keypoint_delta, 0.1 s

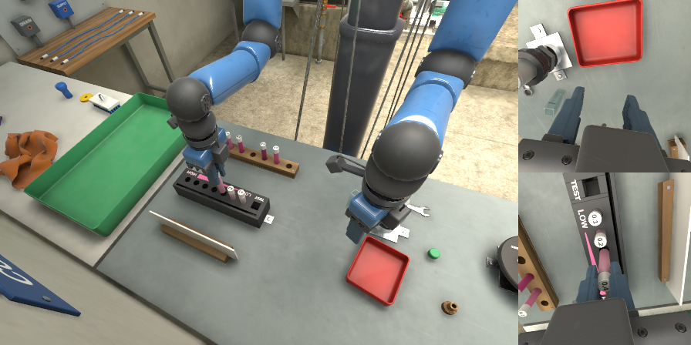R -147 491 371, 0 100 0, -44 0 -90, 16. L 166 484 220, 0 100 0, -80 0 -60, 50. Base. Camera 624, -7 79 60, 100 9 0

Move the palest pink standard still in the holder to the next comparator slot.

R500509500499501496503501504 L500500500 B500500500
